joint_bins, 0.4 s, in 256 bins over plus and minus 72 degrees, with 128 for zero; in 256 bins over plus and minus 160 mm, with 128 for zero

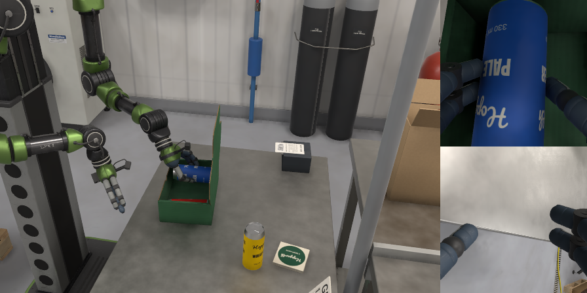R joints -44 -34 116 -14 -73 103, 301 -198 96, 56 -57 -60, 23 -59 77, 64, tips 0 -41 146, 12 40 146, -12 40 147. L joints -33 -10 98 3 -50 110, 474 48 83, 56 30 -77, 10 -95 -30, 50, tips 0 34 145, 12 -33 147, -12 -34 146. Torso joints 738. Base. Camera 797 -1140 943, -16 84 -52, 98 19 1

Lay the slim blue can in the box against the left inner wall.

128 128 128 128 128 128 130 128 128 128 128 128 128 128 128 128 129 129 118 130 137 125 73 128 140 131 128 118 130 128 117 130 128 128 128 128
